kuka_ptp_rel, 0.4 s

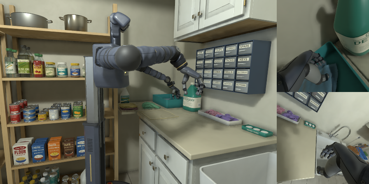R joints 81 57 -76 120 58 -79 59, 527 -208 1178, 0 0 -100, 100 7 0, 40, tips 15 19 124, 21 74 125, 4 75 125, -13 75 122, -28 77 109. L joints 62 81 -87 65 84 -30 20, 495 691 999, -1 0 -100, -88 -48 1, 37, tips 15 -21 125, 21 -73 125, 4 -73 125, -13 -73 122, -27 -75 109. Torso joints 853. Base. Camera 404 -1047 1286, -18 97 -13, 98 18 1

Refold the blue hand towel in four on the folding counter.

R: PTP_REL {A1 -0.02, A2 -0.04, A3 -0.02, A4 -0.05, A5 -0.03, A6 0.02, A7 0.00}
L: PTP_REL {A1 -0.62, A2 -5.01, A3 -5.26, A4 -5.49, A5 3.68, A6 5.69, A7 -1.22}
L: GRIP(36.7)
